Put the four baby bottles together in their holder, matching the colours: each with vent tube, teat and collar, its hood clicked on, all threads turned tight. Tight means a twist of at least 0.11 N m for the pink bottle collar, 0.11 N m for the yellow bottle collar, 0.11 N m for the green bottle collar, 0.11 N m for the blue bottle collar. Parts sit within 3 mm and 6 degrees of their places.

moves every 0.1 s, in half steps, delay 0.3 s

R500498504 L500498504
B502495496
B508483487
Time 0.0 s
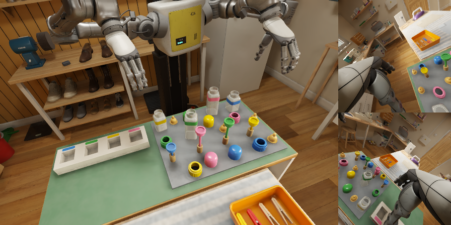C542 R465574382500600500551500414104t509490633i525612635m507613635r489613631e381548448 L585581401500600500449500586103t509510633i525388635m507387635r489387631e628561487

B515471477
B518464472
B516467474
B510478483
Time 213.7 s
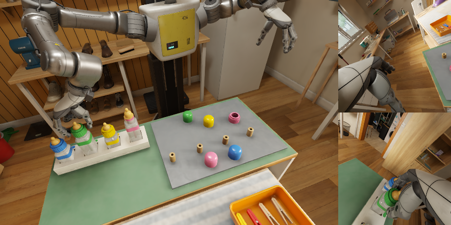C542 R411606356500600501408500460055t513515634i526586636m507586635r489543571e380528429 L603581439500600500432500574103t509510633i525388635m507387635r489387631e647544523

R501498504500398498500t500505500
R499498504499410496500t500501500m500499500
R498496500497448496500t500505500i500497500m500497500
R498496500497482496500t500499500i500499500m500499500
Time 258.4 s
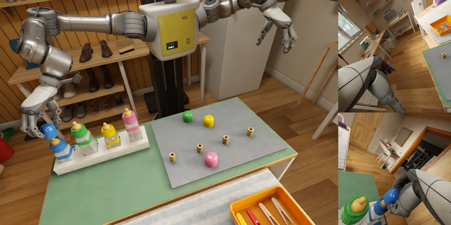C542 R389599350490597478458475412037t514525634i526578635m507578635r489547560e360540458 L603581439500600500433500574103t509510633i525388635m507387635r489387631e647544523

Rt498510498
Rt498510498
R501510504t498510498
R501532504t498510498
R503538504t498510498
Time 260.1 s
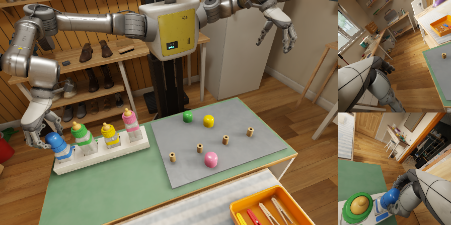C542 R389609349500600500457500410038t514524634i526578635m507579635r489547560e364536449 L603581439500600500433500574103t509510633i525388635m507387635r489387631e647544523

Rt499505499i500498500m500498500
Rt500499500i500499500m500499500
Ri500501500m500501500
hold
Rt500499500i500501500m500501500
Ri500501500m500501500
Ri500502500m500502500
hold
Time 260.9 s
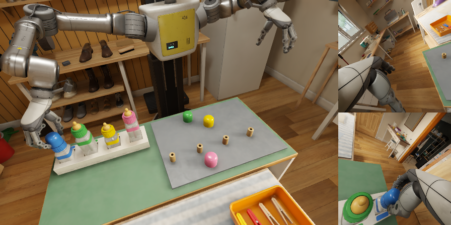C542 R389609349500600500457500410043t514522634i526580635m507581635r489547560e364536449 L603581439500600500432500574103t509510633i525388635m507387635r489387631e647544523

R500492502t500498500r500499503
R502484502r500499505
R502470502r500499506
R502458502t500499500r500499506
R500458502t500503500i499497500m500497500r500498506
R502466502t501504500i499496500m500495500
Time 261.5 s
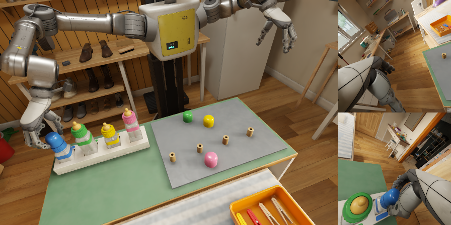C542 R389608349500600500457500410046t514520634i526582635m507582635r489546563e364536449 L603581439500600500433500574103t509510633i525388635m507387635r489387631e647544523

R502480502i500496500m500495500
Rt501504500i500496500m500495500
R501496504i500496500m500496500
Rt501504500i500496500m500496500
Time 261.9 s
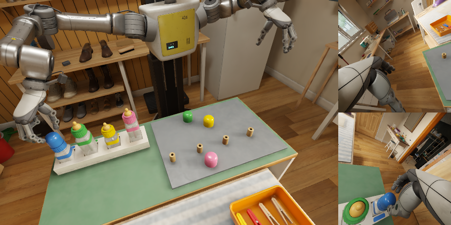C542 R389599349500600500457500410040t514523634i525579635m507578635r489544571e363536451 L603581439500600500432500574103t509510633i525388635m507387635r489387631e647544523

Ri500496500m500495500
Rt500503500i500496500m500495500
Rt500503500i500496500
Ri500497500
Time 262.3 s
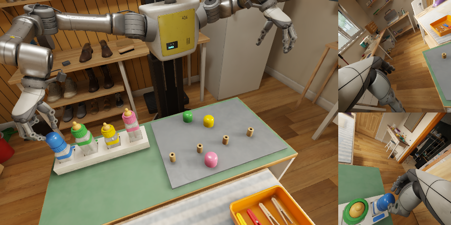C542 R389599349500600500457500410032t515526634i525574635m507574635r489544571e363536451 L603581439500600500432500574103t509510633i525388635m507387635r489387631e647544523

Rt500503500
Rt500499500i500501500
Rt500504499i500499500m500497499r500500499
Rt500500501i500500501m500500501r500500501
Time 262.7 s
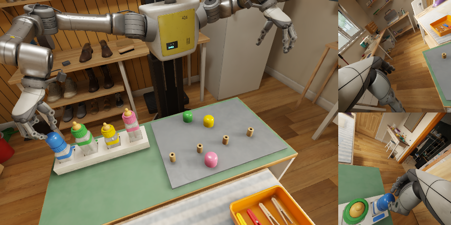C542 R389599349500600500457500410023t515530634i525569635m507569635r489544571e363536451 L603581439500600500432500574103t509510633i525388635m507387635r489387631e647544523

Rt500500501i500501500m500501500
R502498502t500504499i500498499m500499499r500500499
R502506502t500502500i500499500m500501500r500500499
R501512504r500499500
R501518504r500500501
R501520504
R501526504
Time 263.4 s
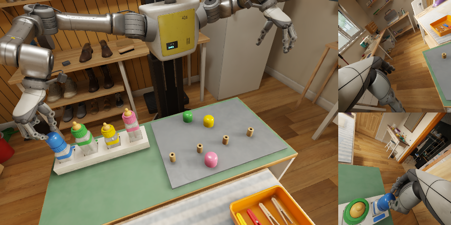C542 R389600349500600500457500410019t516533634i525568635m507568635r489544571e363536450 L603581439500600500432500574103t509510633i525388635m507387635r489387631e647544523

R499530504
R499530504m500501503
R499526504
R497516504
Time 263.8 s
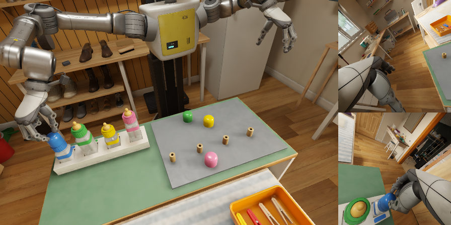C542 R390602348500600499457499410019t516533634i526568636m507567632r489544571e364536450 L603581440500600500433500574103t509510633i525388635m507387635r489387631e647544523

R497504504t500497500i500503500m500506506
R499492504t499494500i500505500m501509506
R499486506502500500500t499497500i500502500m501508505
R499486504t499497500i500503500m501509503
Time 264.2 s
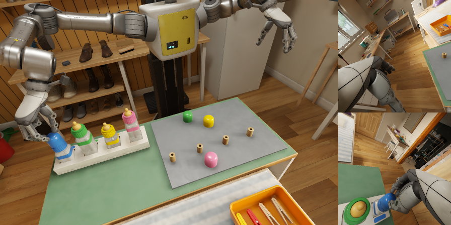C542 R389601348500600499457499410020t516532634i525569636m506567633r489544571e364536450 L603581439500600500432500574103t509510633i525388635m507387635r489387631e647545523

Rt499495500i500506500m500505498
R503494504t499492500i500509500m499506497
Rt499493500i500508500
Ri500504500
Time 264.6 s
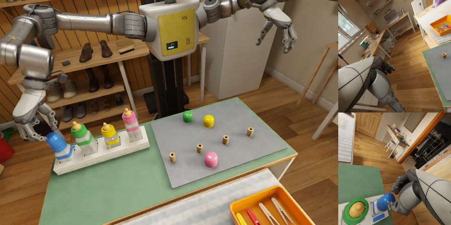C542 R389600349500600500457500410031t515528634i526573636m508578639r489544571e363536451 L603581439500600500432500574103t509510633i525388635m507387635r489387631e647544523

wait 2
R501498504
R501506504t500498500i500502500m500502500
R501516504
R502528502m500501500
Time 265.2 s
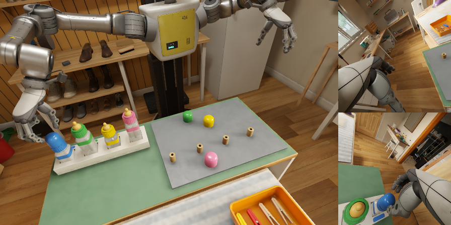C542 R389600349500600500457500410046t514520634i526582636m506582635r489544571e363536451 L603581439500600500432500574103t509510633i525388635m507387635r489387631e647544523

R502536502
R501532504
R501522504
R501508504
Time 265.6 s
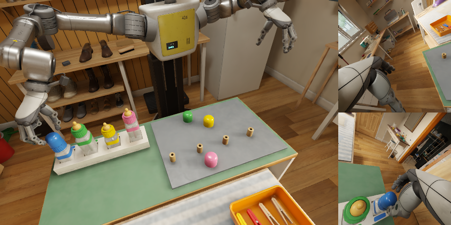C542 R389603349500600500457500410049t513518634i526584636m507584636r489544571e364536450 L603581439500600500432500574103t509510633i525388635m507387635r489387631e647544523

hold
hold
Rt500503500i500498500m500498500
Rt501506500i500495500m500495500
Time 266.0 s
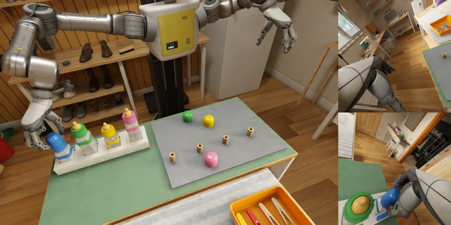C542 R389609349500600500457500410049t513518634i526584636m507584636r489544571e364536449 L603581439500600500433500574103t509510633i525388635m507387635r489387631e647544523

Ri500495500m500495500
Rt501505500i500494500m500495500
Rt500502500i500499500m500499500
Rt500506499i500498499m500498499r500500498
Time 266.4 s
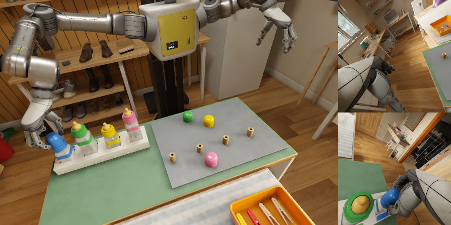C542 R389609349500600500457500410042t514522634i526580636m506581636r489544571e364536449 L603581439500600500432500574103t509510633i525388635m507387635r489387631e647544523

Rt501511498i499496499m500496499r500500497
Rt501512497i499495499m500495498r500500497
Rt501512497i499493499m500493498r500500497
R502492502t501511498r500500497
R502486502t501511498r500500497
Rt501511498r500500497
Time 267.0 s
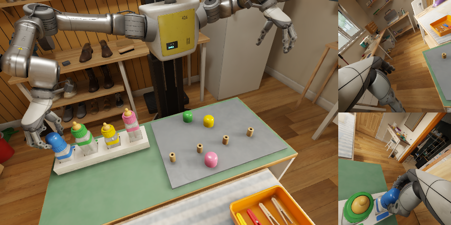C542 R389609349500600500457500410038t514524634i525579635m506579635r489544568e364536449 L603581439500600500433500574103t509510633i525388635m507387635r489387631e647544523

R501494504t501512498r500501497
R501496504t501512498r500501497
Rt501512498r500501497
Rt500512498r500501498
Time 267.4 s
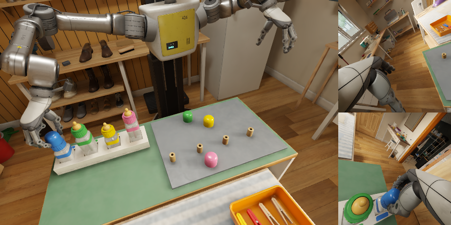C542 R389608349500600500457500410038t514524634i526578635m506579635r489544564e364536449 L603581439500600500432500574103t509510633i525388635m507387635r489387631e647544523

R500500502t500512498
R500502502t500512498r500502499
R503504504t500512498
R503504504t500509498i500496499m500496499
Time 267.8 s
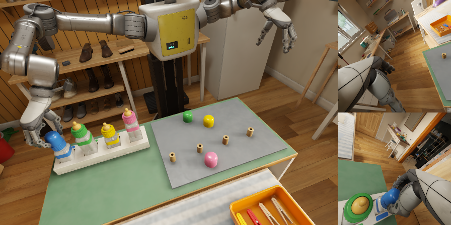C542 R389608349500600500457500410038t514524634i526578635m506578635r489545561e364536449 L603581439500600500432500574103t509510633i525388635m507387635r489387631e647544523

Rt500503500i500499500m500499500r500499500
R500496502t500499500i500501500m500501500r500499501
hold
Rt500499500i500501500m500501500
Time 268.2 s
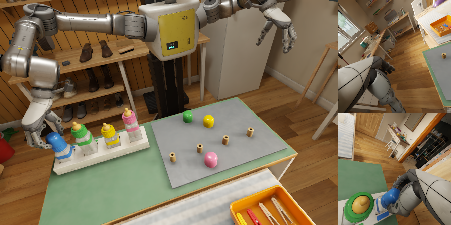C542 R389609349500600500457500410039t514524634i526578635m506579635r489547560e364536449 L603581439500600500432500574103t509510633i525388635m507387635r489387631e647544523

Ri500501500m500501500
R501494504t500497500i500503500m500503500
R501482504t499494500i500506500m500506500r500499503
R503468504r500499505
R511444507m500502500r500499506
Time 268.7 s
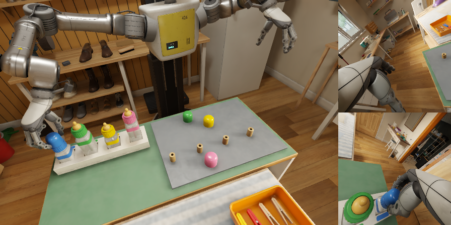C542 R389609349500600500457500410043t514522634i526580635m507581635r489546561e364536449 L603581439500600500432500574103t509510633i525388635m507387635r489387631e647544523

R520422512500498500500r500499506
R539414519r500499505
R560420526500498500500r500499503
R577436532500496500500
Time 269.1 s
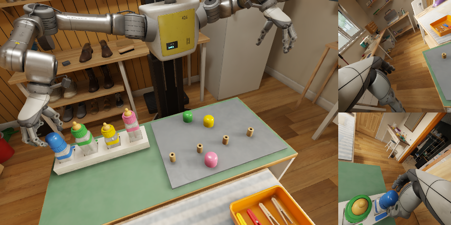C542 R391600349500600500457500410054t513516634i526586635m507586635r489545567e363536451 L603581439500600500432500574103t509510633i525388635m507387635r489387631e647544523

R590456537
R596472538
R598484540502498500500t500499500i500501500m500502500
R600494541502496500500t500498500i500502500
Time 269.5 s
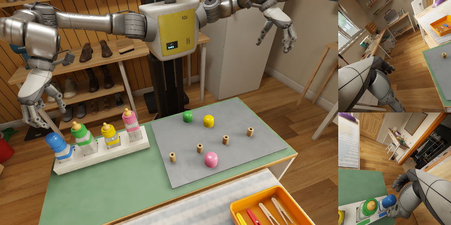C542 R404585355500600499459500409054t513516634i526586635m507586635r489543571e364534450 L603581439500600500432500574103t509510633i525388635m507387635r489387631e647544523

R601500543500496500500
R599506544500496500500e538470455
R598510542
R598512542502498500500
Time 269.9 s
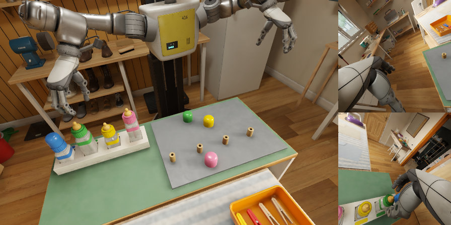C542 R422582362500600500460500408056t513515634i526587635m507587635r489543571e367532445 L603581439500600500432500574103t509510633i525388635m507387635r489387631e647544523

R596520542502496500500
R596520542
R596518542
R596520540502496498500e581466441
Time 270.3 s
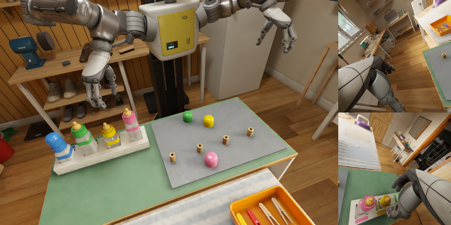C542 R443585371500600500462499407057t513514634i526588635m507587635r489543571e376525435 L603581439500600500432500574103t509510633i525388635m507387635r489387631e647544523

R594522540
R594524540500496500500
R592526540
R592532540
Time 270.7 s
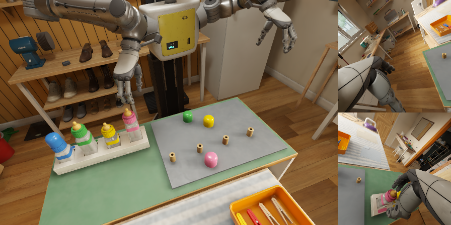C542 R464590379500600500464500407057t513514634i526588635m507587635r489543571e391519423 L603581439500600500432500574103t509510633i525388635m507387635r489387631e647544523

R590538539502498498500e611492453
R586546537502496498500
R579552536500496500500
R573562531500496500500
